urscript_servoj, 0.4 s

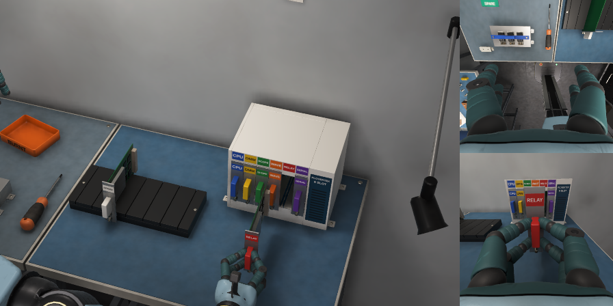R joints -52 76 7 113 98 43 61, 487 -421 982, 100 1 1, 1 -100 -1, 5, tips 18 -12 129, 19 9 130, -19 10 130, -19 -12 130. L joints 140 25 -127 67 -46 99 -59, 516 195 1268, 0 0 -100, 0 -100 0, 112, tips 19 66 131, 19 -66 131, -19 -66 131, -19 66 131. Torso joints 744. Base. Camera -525 -669 2197, 72 21 -66, 30 -95 2
servoj([-0.9022, 1.3337, 0.1296, 1.9703, 1.7054, 0.7546, 1.0563]) # right
rq_move(243) # right
set_thumb([0.018, -0.012, 0.129]) # right
set_index([0.019, 0.009, 0.130]) # right
set_middle([-0.019, 0.010, 0.130]) # right
set_ring([-0.019, -0.012, 0.130]) # right
servoj([2.4495, 0.4323, -2.2129, 1.1625, -0.7945, 1.7347, -1.0375]) # left
rq_move(0) # left
set_thumb([0.019, 0.066, 0.131]) # left
set_index([0.019, -0.066, 0.131]) # left
set_middle([-0.019, -0.066, 0.131]) # left
set_ring([-0.019, 0.066, 0.131]) # left
set_torso([0.744])
set_base([0.000, 0.000, 0.0000])

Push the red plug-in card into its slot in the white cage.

servoj([-0.6378, 1.3102, -0.0647, 1.8256, 1.6302, 0.6842, 1.1576]) # right
rq_move(255) # right
set_thumb([0.018, 0.025, 0.101]) # right
set_index([0.019, -0.038, 0.078]) # right
set_middle([-0.019, -0.037, 0.078]) # right
set_ring([-0.019, 0.037, 0.078]) # right
servoj([2.4504, 0.4322, -2.2127, 1.1609, -0.7945, 1.7366, -1.0387]) # left
set_base([0.000, 0.000, 0.0005])
